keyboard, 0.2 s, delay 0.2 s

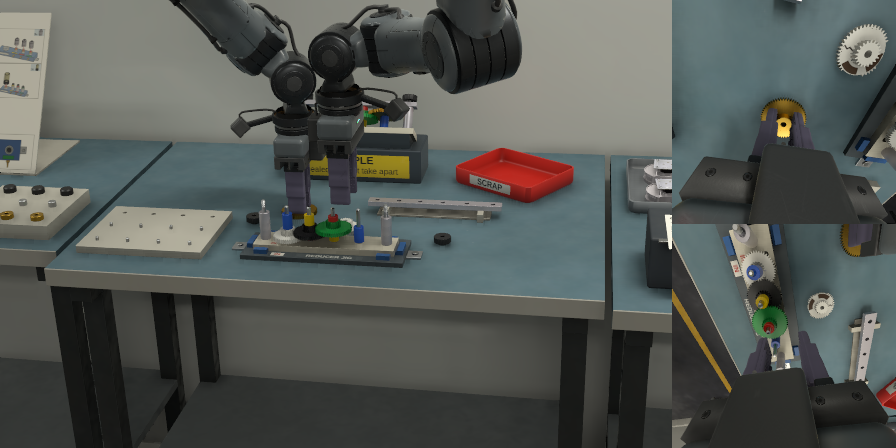R -15 600 1534, 0 100 0, 22 0 98, 37. L -89 674 1678, 0 100 0, -21 0 -98, 19. Base. Camera 693, -2 39 92, 100 4 0

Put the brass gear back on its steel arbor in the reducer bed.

R> d31 f11 w25 L> d1 r10 x19
